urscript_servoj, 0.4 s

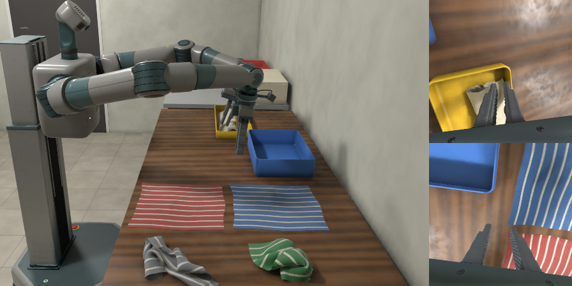R joints 111 32 -115 69 -66 89 33, 712 -287 128, -9 0 -100, -1 -100 0, 40. L joints 102 16 -110 60 -64 99 -49, 680 159 71, -32 10 -94, -95 -3 32, 14. Torso joints 567. Base. Camera 592 -1603 676, 2 93 -37, 100 -1 2
servoj([1.9431, 0.5555, -2.0008, 1.2078, -1.1540, 1.5531, 0.5768]) # right
rq_move(176) # right
servoj([1.7791, 0.2826, -1.9245, 1.0505, -1.1115, 1.7307, -0.8520]) # left
rq_move(228) # left
set_torso([0.567])
set_base([0.000, 0.000, 0.0000])

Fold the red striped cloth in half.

servoj([1.8602, 0.3780, -1.9145, 1.1777, -1.1410, 1.6618, -0.8352]) # left
set_base([0.000, 0.000, 0.0001])
